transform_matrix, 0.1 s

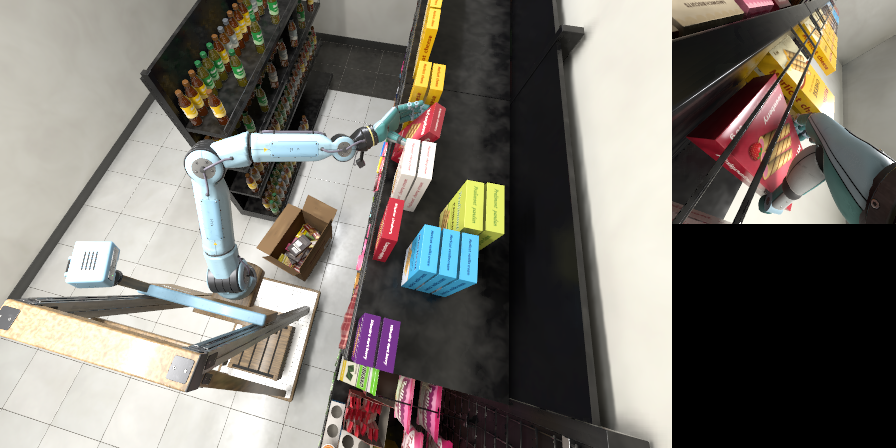R 658 -598 1717, -6 -98 17, 100 -6 2, 96, tips 15 -15 121, 21 107 122, 4 101 126, -12 101 122, -28 100 105. Camera 46 -499 2352, 38 10 -92, 24 -97 -1
matrix: 0.005 0.998 -0.062 0.658 -0.169 -0.060 -0.984 -0.598 -0.986 0.015 0.169 1.717; gripper: 0.096; thumb: 0.015 -0.015 0.121; index: 0.021 0.107 0.122; middle: 0.004 0.101 0.126; ring: -0.012 0.101 0.122; little: -0.028 0.100 0.105

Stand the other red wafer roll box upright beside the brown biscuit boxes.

matrix: -0.004 0.998 -0.069 0.658 -0.284 -0.067 -0.956 -0.584 -0.959 0.015 0.284 1.720; gripper: 0.088; thumb: 0.012 -0.009 0.122; index: 0.021 0.104 0.123; middle: 0.004 0.090 0.126; ring: -0.012 0.097 0.123; little: -0.028 0.100 0.104
